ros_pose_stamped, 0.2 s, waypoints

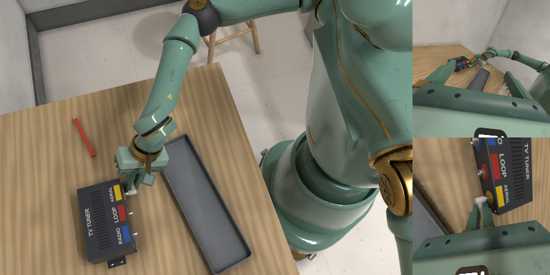R 640 74 31, 40 27 -88, 89 12 44, 9. L 399 414 292, 57 -81 -11, -79 -58 18, 110. Camera 505 392 920, -7 -42 -90, -99 15 0
right_pose: {position: {x: 0.6397, y: 0.0742, z: 0.0308}, orientation: {x: 0.621, y: 0.743, z: 0.238, w: 0.070}}
right_gripper: {position: 0.0088}
left_pose: {position: {x: 0.3994, y: 0.4144, z: 0.2919}, orientation: {x: 0.688, y: -0.282, z: 0.564, w: 0.359}}
left_gripper: {position: 0.1100}

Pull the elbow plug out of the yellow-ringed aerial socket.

right_pose: {position: {x: 0.6253, y: 0.0723, z: 0.0308}, orientation: {x: 0.631, y: 0.745, z: 0.211, w: 0.044}}
right_gripper: {position: 0.0000}
left_pose: {position: {x: 0.4001, y: 0.4144, z: 0.2914}, orientation: {x: 0.688, y: -0.282, z: 0.564, w: 0.359}}
